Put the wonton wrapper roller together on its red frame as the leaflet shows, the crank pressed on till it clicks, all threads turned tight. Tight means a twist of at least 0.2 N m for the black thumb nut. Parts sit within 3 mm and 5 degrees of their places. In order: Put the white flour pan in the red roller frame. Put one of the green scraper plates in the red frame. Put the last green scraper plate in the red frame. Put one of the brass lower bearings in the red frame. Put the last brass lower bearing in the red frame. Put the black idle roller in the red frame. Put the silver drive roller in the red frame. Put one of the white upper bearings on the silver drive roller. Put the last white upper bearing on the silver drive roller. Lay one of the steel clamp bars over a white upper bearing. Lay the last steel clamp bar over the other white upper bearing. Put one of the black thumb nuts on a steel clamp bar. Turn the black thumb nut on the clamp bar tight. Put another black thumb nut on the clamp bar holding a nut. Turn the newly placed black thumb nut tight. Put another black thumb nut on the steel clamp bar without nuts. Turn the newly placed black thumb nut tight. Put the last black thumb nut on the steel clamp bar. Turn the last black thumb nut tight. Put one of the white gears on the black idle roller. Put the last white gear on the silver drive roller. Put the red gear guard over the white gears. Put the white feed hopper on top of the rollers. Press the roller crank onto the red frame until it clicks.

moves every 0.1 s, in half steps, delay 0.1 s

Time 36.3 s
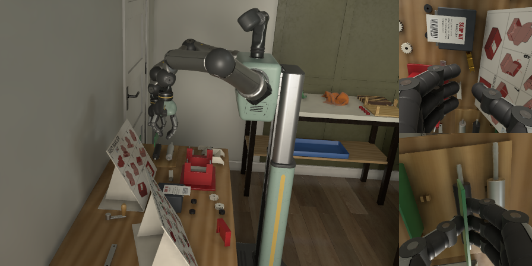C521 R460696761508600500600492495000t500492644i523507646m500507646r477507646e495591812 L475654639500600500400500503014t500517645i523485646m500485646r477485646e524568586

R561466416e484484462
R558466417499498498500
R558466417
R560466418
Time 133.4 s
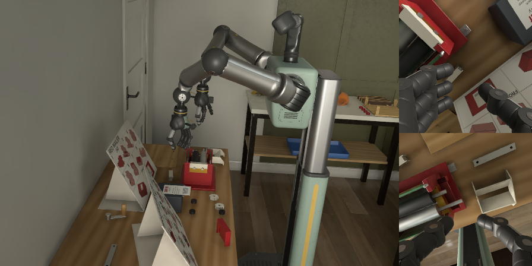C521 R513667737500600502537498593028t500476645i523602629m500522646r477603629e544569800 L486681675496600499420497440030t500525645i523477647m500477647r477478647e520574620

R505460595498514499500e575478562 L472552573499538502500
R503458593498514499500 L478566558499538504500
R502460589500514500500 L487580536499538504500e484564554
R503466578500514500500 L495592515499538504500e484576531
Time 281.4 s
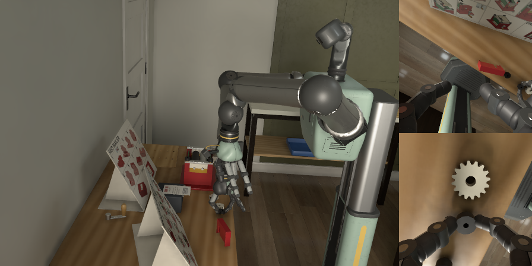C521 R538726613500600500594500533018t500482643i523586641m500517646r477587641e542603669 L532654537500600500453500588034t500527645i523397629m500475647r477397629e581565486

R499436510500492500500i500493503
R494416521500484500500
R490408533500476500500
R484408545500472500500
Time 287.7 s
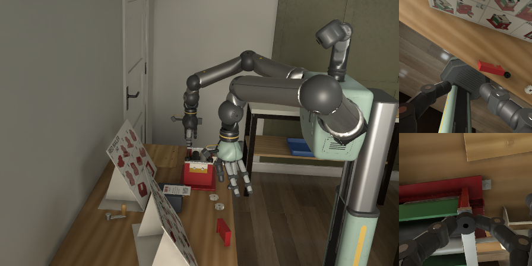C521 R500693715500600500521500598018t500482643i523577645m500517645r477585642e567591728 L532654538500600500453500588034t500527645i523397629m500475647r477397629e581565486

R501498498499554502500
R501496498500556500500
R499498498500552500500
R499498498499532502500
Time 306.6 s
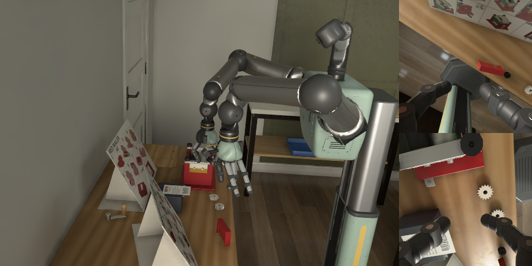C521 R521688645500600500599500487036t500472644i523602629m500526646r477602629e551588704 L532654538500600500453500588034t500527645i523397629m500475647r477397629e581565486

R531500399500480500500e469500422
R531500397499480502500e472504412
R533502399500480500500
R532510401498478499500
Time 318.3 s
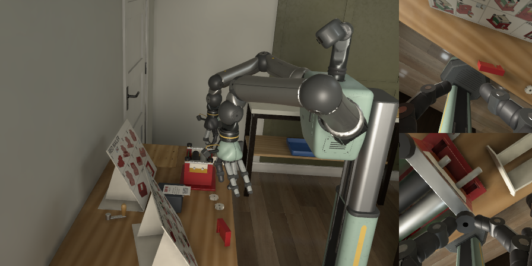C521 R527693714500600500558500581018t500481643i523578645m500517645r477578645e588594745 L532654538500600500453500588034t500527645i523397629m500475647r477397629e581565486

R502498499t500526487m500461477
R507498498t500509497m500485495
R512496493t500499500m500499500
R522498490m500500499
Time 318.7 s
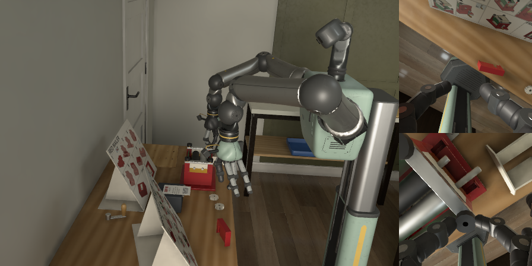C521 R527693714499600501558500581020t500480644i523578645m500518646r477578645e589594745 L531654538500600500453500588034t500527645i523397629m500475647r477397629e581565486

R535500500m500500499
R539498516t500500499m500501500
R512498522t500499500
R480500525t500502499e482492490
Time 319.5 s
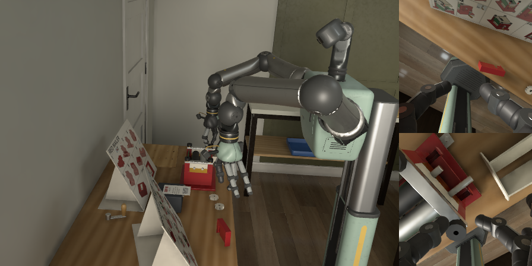C521 R524694718500600500558500581026t500476644i523578645m500519645r477578645e587593744 L531654538501600500453500588034t500527645i523397629m500475647r477397629e581565486

R492496450t500503499i500509495m500502500r500509495
R527496464t500498501i500514492m500503501r500516491
R543498467t500496502i500514492r500516490
R548498464i500511493r500510494
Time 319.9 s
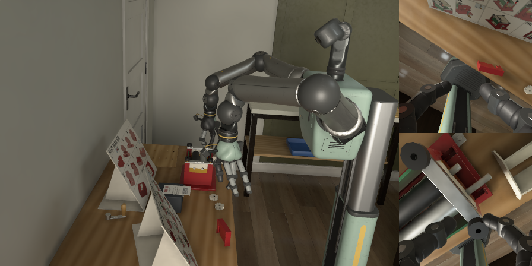C521 R526694711500600501558500581036t500478644i523590639m500532648r477591638e586593744 L531654539500600500453500588034t500527645i523397629m500475647r477397629e581565486

R545496503m500489498r500505497
R544498547i500504497
R512500550t500498501i500505496m500498500r500504497
R479500535t500498500i500505495m500501500r500505496e488492492
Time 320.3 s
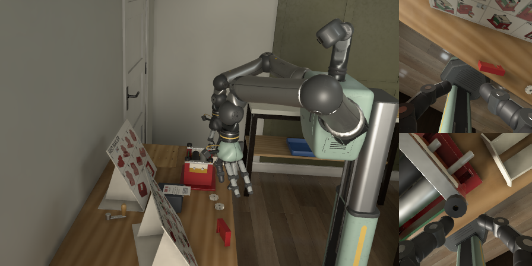C521 R533693715500600500558500581029t500475645i523597634m500522646r477597634e594595748 L532654538500600500453500588034t500527645i523397629m500475647r477397629e581565486

R461500532i500505496
R458502535t500506499
R459504498t500510498
R459500454t500509498
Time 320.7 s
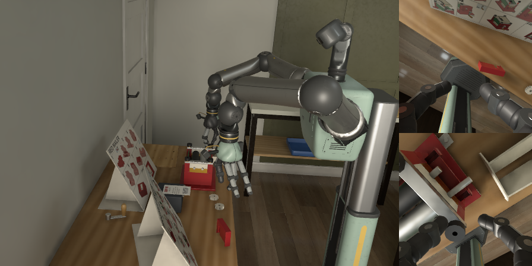C521 R524694718500600500558500581032t500473645i523602630m500523646r477601631e587593744 L531654538501600500453500588034t500527645i523397629m500475647r477397629e581565486

R492496450t500503499r500501499
R527496466t500500501
R543496469t500499501i500501499m500499500r500501499
R543498467m500492499r500502498
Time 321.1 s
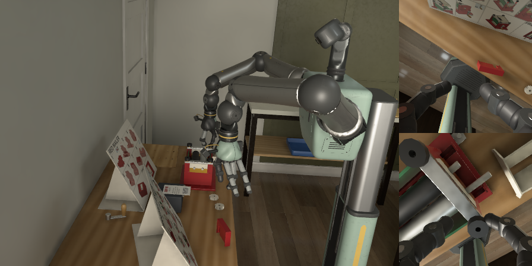C521 R526694711500600501558500581038t500476645i523602630m500532648r477601631e586593743 L531654538500600500453500588034t500527645i523397629m500475647r477397629e581565486

R544498505t500499500m500489499
R544498547m500492499
R512500550m500498500
R479500533m500501500r500503497
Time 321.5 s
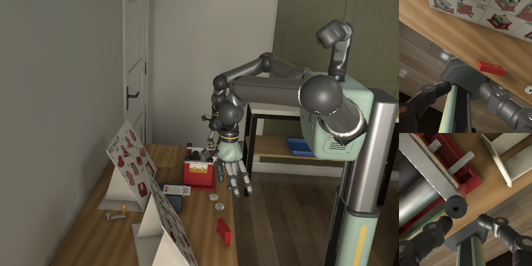C521 R533693715500600500558501581031t500473645i523601630m500522647r477601631e594595748 L532654538500600500453500588034t500527645i523397629m500475647r477397629e581565486

R462498530e473488486
R461502532t500507499
R459502496t500510498
R461500455t500509498
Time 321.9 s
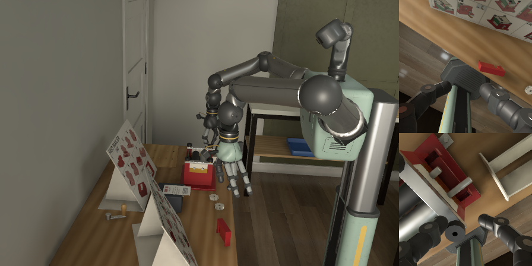C521 R523694717500600500558500581031t500474645i523601630m500523647r477601631e587593744 L531654538501600500453500588034t500527645i523397629m500475647r477397629e581565486

R490496449t500503500
R525496466t500499500
R541496468
R543498469t500499500m500492498
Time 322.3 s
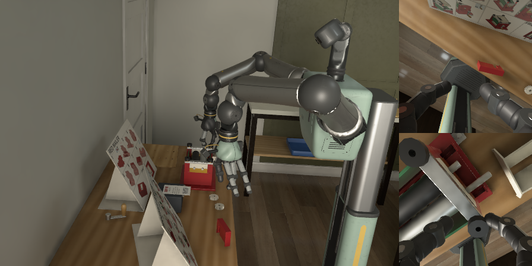C521 R526694711500600501558500581039t500475645i523601630m500532648r477601631e586593743 L531654538500600500453500588034t500527645i523397629m500475647r477397629e581565486

R544498505m500489498
R544498547m500491498
R514500550m500498500
R480500532m500501500
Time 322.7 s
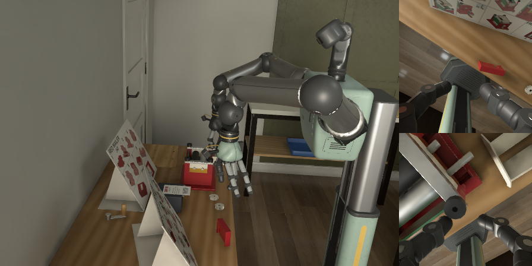C521 R533694715500600500558501581030t500473645i523601630m500521646r477601631e594595748 L532654538500600500453500588034t500527645i523397629m500475647r477397629e581565486

R462498530
R463502539t500507499
R483502530t500510498
Rt500510498
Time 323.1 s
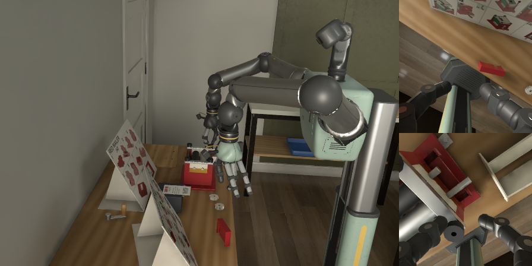C521 R526694721500600500558500581033t500472645i523601630m500523646r477601631e591595746 L531654538501600500453500588034t500527645i523397629m500475647r477397629e581565486

hold
Rt500505499
R498498491
R477500464t500503499e461488478
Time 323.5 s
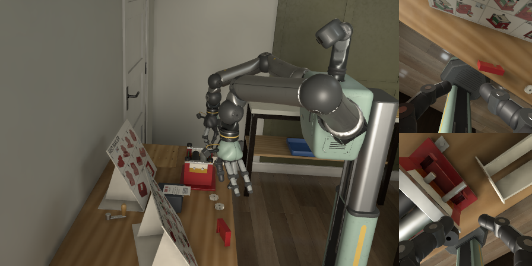C521 R526694721499600500559500581028t500478644i523601630m500523646r477601631e590595746 L532654538500600500453500588034t500527645i523397629m500475647r477397629e581565486

R464498439t500501500
R487496446t500498500
R525498466t500496501
R543498469498500499500m500498500
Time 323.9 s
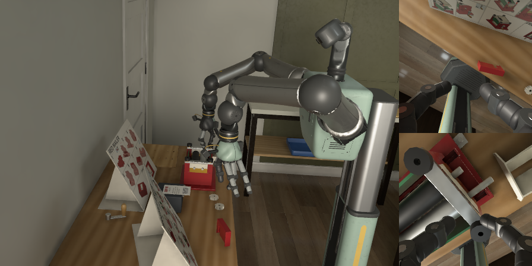C521 R524694711500600501558499581038t500477644i523601630m500533648r477601631e585593743 L531654538501600500453500588034t500527645i523397629m500475647r477397629e581565486

R545498468m500491499
R546496506m500488498
R544498547
R514500550m500498500
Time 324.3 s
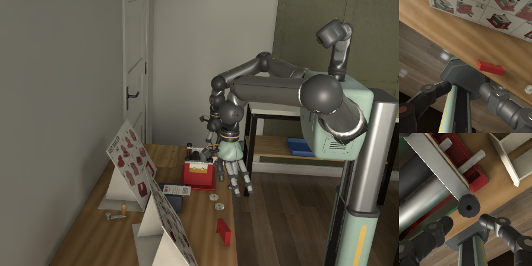C521 R533693713499600500558500581029t500476645i523601630m500522646r477601631e593595747 L532654537500600500453500588034t500527645i523397629m500475647r477397629e581565486

R479502533m500501500
R462500530
R459502533m500501500
R459502498t500510498e454490473
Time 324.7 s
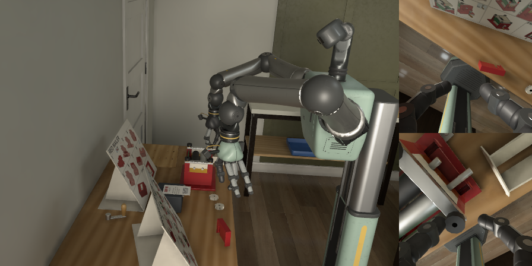C521 R526694719500600500558500582036t500469646i523601630m500523646r477601631e590595746 L531654537501600500453500588034t500527645i523397629m500475647r477397629e581565486

R461500455t500509498e443486466
R492496450t500503499
R526496464t500500501
R541496468t500499501m500499500
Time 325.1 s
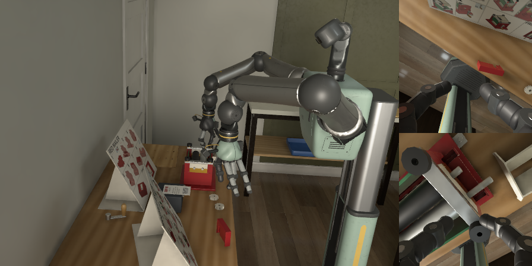C521 R525694712500600500558500581038t500476645i523601630m500532648r477601631e585593743 L531654538500600500453500588034t500527645i523397629m500475647r477397629e581565486

R543498467m500492499
R544498507t500499500m500489498
R544498547
R514500550m500498500
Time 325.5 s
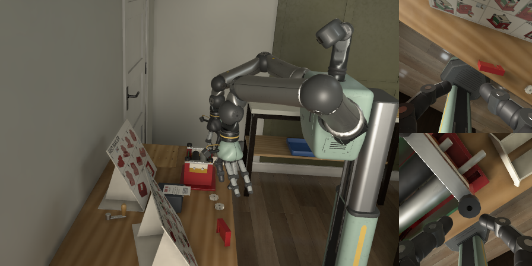C521 R533694713500600500558500581030t500475645i523601631m500522646r477601631e593595747 L532654537500600500453500588034t500527645i523397629m500475647r477397629e581565486

R478500533m500501501
R462498530
R461502532t500507499m500501500
R459502498t500510498
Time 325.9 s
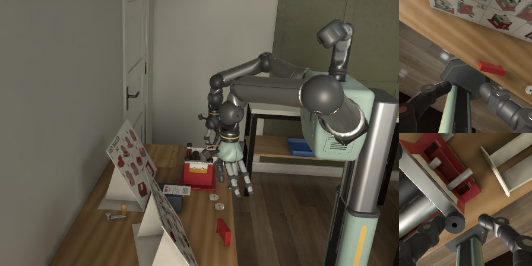C521 R526694719500600500558500582036t500469646i523601631m500523647r477601631e590595746 L531654537501600500453500588034t500527645i523397629m500475647r477397629e581565486

R459500454t500509498e443484466
R491496447t500503499e463488476
R526496464t500499500
R543496469
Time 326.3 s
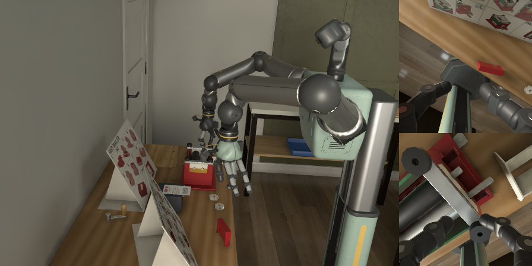C521 R525694711500600501558500581039t500476645i523601631m500532648r477601631e584593743 L531654538501600500453500588034t500527645i523397629m500475647r477397629e581565486

R543496469t500499500m500492498
R544496507m500489498
R544500547m500492498
R515502548m500498500
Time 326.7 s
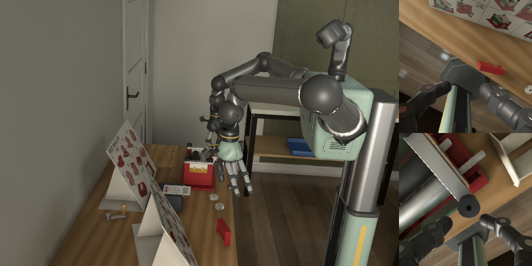C521 R533694713500600500558500581030t500475645i523601631m500522646r477601631e593595747 L532654537500600500453500588034t500527645i523397629m500475647r477397629e581565486

R478500531m500501500
R462498530m500502501
R459500533t500507499
R459502498t500510499
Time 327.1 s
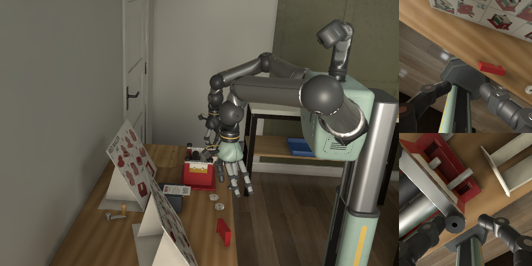C521 R525694719500600500558500581034t500472645i523601630m500524647r477601631e590595746 L531654537501600500453500588034t500527645i523397629m500475647r477397629e581565486

R461500455t500509499
R490496449t500503500
R526496464t500499500e497494497
R541496468t500499500
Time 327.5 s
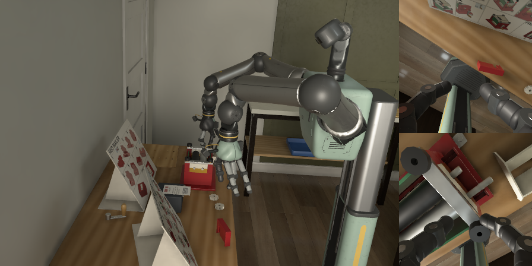C521 R523694712500600501558500581037t500476645i523601631m500531648r477601631e585594743 L531654538500600500453500588034t500527645i523397629m500475647r477397629e581565486

R541498467t500499500m500492498
R544498507m500489498
R544498547m500491498
R514500550m500498500
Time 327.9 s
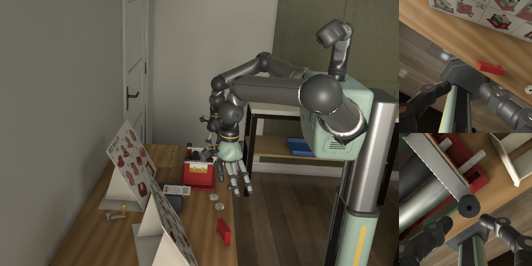C521 R533694713500600500558500581029t500475645i523601631m500522646r477601631e592595747 L532654537500600500453500588034t500527645i523397629m500475647r477397629e581565486

R479500533m500501500
R462500530
R463502539
R482502532t500510498
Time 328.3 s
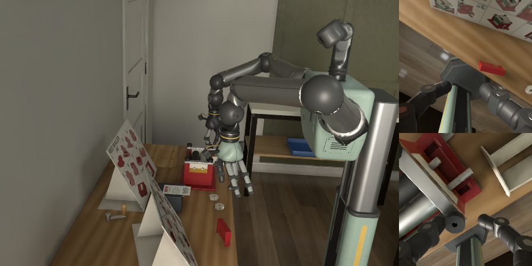C521 R527694719500600500558500582037t500469646i523601631m500523646r477601631e590595746 L531654537501600500453500588034t500527645i523397629m500475647r477397629e581565486

Rt500510498
Rt500507498
hold
hold
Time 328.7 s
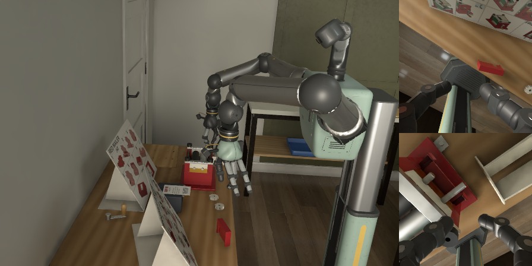C521 R526694722500600500558500581029t500477644i523601631m500523646r477601630e591595746 L532654538500600500453500588034t500527645i523397629m500475647r477397629e581565486

R501498496
R503498482t500501500
R509496457
R513494450t500498500
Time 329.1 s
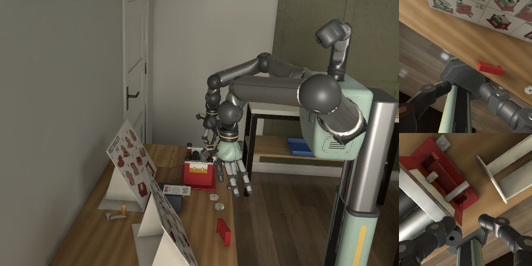C521 R526694718499600500559501581028t500478644i523601631m500523646r477601630e589595746 L531654538501600500453500588034t500527645i523397629m500475647r477397629e581565486

R516496467t500499500
hold
Rt500499500
hold
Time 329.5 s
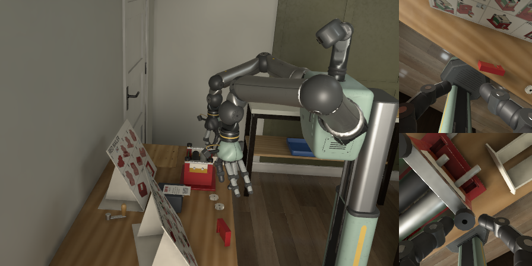C521 R528694714500600500558500581029t500477644i523601631m500523646r477601630e589595745 L532654538500600500453500588034t500527645i523397629m500475647r477397629e581565486

Rt500498501
hold
R500498500
hold
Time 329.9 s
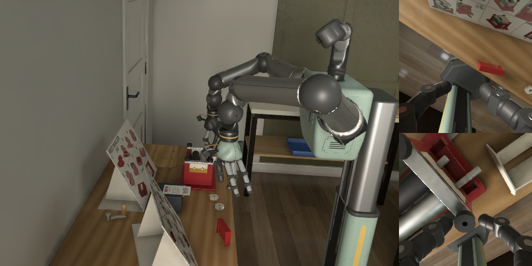C521 R527694714500600500558500581031t500475645i523601631m500523646r477601630e589595745 L532654538500600500453500588034t500527645i523397629m500475647r477397629e581565486

hold
hold
R502500499500506500500t500502500m500499500r500501499
R502500499500510500500t500506500m500495500
R502498499500512500500t500509500m500492500
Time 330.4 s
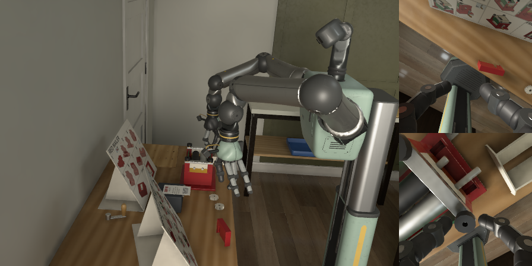C521 R527694714500600500561500579030t500475645i523601631m500523646r477601631e588595745 L532654538500600500453500588034t500527645i523397629m500475647r477397629e581565486

R502498501500518500500t500506500m500490500e495492496
R502498501500528500500t500501500m500499500
R502498499500544500500t500515494i500499500m500480491r500500499
R502500501500570500500t500528485i500497502m500461476r500498502
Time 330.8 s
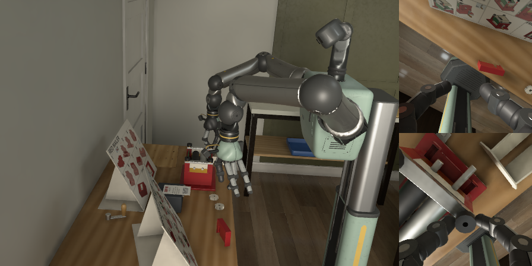C521 R527694714500600500574500567022t500479646i523601631m500519647r477600631e588594745 L532654538500600500453500588034t500527645i523397629m500475647r477397629e581565486

R502500501500594500500t500537477i500494505m500450462r500495504
R502498499502606501500i500495504m500451463r500494504
R502496499502608501500i500496503r500494505e496504499
R502496501500608500500t500535479i500496502r500493505
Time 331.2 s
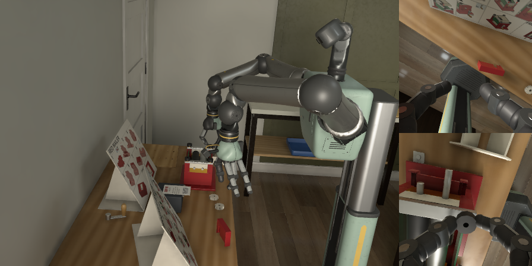C521 R527694714500600500600500503018t500482644i523593637m500517646r477593637e588597745 L532654538500600500453500588034t500527645i523397629m500475647r477397629e581565486

R502496499500608500500i500497502m500450463r500493504
R502496499500608500500
R502496499499608502500r500496502e497504497
R502496499499608502500r500494503
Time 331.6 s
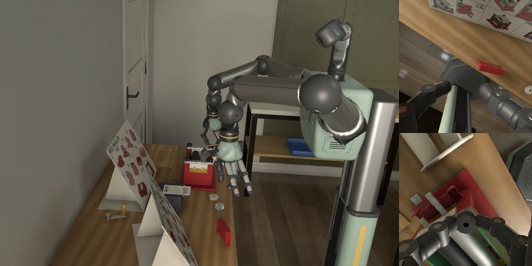C521 R527694714500600500563500423018t500482644i523587641m500518646r477586641e589598746 L532654538500600500453500588034t500527645i523397629m500475647r477397629e581565486

R501496498500608500500
R500496500500606500500
R500496500502608501500i500502499r500496502e496502499
R500496500502608501500
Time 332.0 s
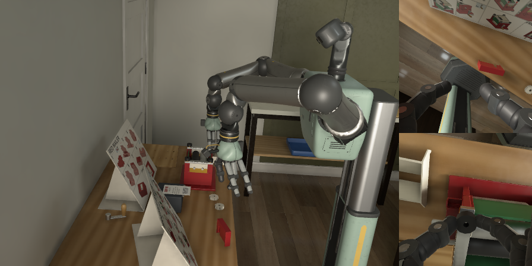C521 R527695714500600500498500400018t500482644i523587641m500518646r477581644e589600746 L532654538500600500453500588034t500527645i523397629m500475647r477397629e581565486

R500496500500610500500e495490496
R500496500500608500500
R500496500502600501500
R500496500502562501500
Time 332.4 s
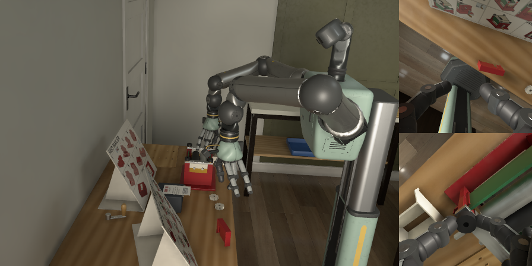C521 R527695714500600500420500440018t500482644i523589640m500518646r477578645e589600746 L532654538500600500453500588034t500527645i523397629m500475647r477397629e581565486

hold
hold
hold
R500496500500496500500t500519492m500470486
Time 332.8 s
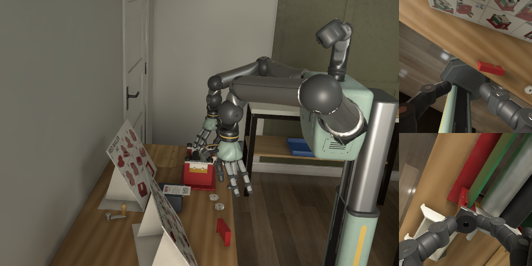C521 R527695714500600500415500448018t500482644i523589640m500518646r477578645e589600746 L532654538500600500453500588034t500527645i523397629m500475647r477397629e581565486

R500496500500490500500t500499500m500499500
R500496500500488500500m500500501
R500498500500482500500m500501500
R502498501500450500500t500501499e496490499
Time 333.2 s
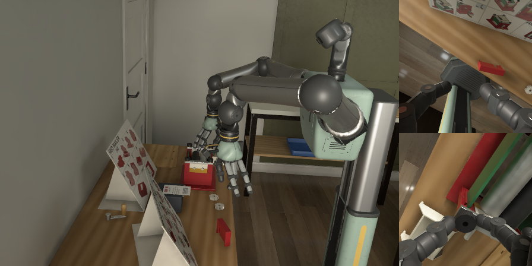C521 R527694714500600500423500436023t500479645i523589640m500520647r477578645e589600746 L532654538500600500453500588034t500527645i523397629m500475647r477397629e581565486

R502498501500418500500t500500499m500501499
R502498499500404500500t500498499m500502499
R502500499500400500500t500497499m500502499
R502498499500398500500t500498500e495488496
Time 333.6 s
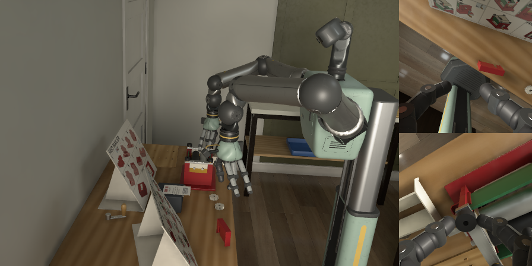C521 R527694714500600500485500401026t500477644i523589640m500522646r477578645e589598746 L532654538500600500453500588034t500527645i523397629m500475647r477397629e581565486

R502498499500406500500i500505496r500509495
R502498499499444502500t500499501i500509493m500501501r500514492
R502498499500482500500t500498501i500511492m500501501r500517490
Ri500509493r500513491
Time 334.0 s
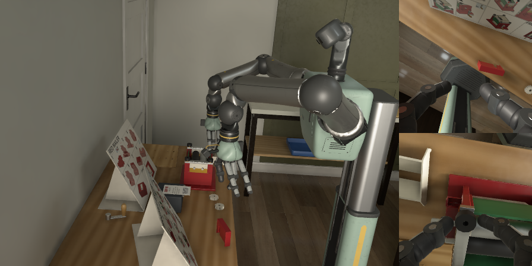C521 R527694714500600500520500402029t500476644i523596635m500523646r477591638e589597745 L532654538500600500453500588034t500527645i523397629m500475647r477397629e581565486

Ri500506495r500510492
hold
Rr500504496
R504498499i500502498
hold
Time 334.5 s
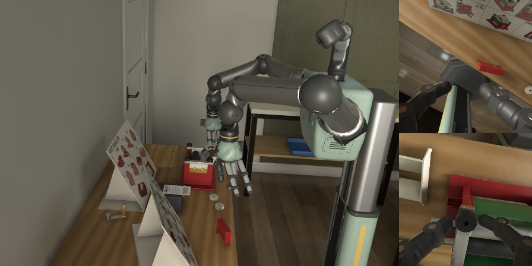C521 R527694714500600500519500402030t500475645i523600631m500523647r477596635e589597745 L532654538500600500453500588034t500527645i523397629m500475647r477397629e581565486

Ri500503497
R502498499
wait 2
R502498499499504502500t500503500i500502498m500497500r500507494
R502498499499510502500t500506500m500493500
